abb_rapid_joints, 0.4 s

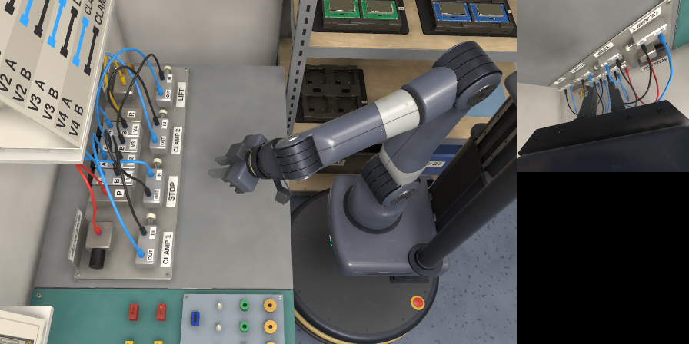R joints -25 -1 97 -39 57 62, 472 59 200, 65 -29 -70, 40 92 0, 23. Torso joints 301. Base. Camera 426 545 1073, -4 -48 -88, -100 1 4
MoveAbsJ [-24.6,-1.2,96.8,-39.1,57.3,62.1], vmax, fine, tool0;
g_MoveTo 23.2;
Set_torso [301.4];
Set_base [0.0,0.0,0.0];

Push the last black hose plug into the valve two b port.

MoveAbsJ [-27.5,-1.9,97.0,-41.3,59.8,66.4], vmax, fine, tool0;
Set_base [-0.1,0.0,0.0];
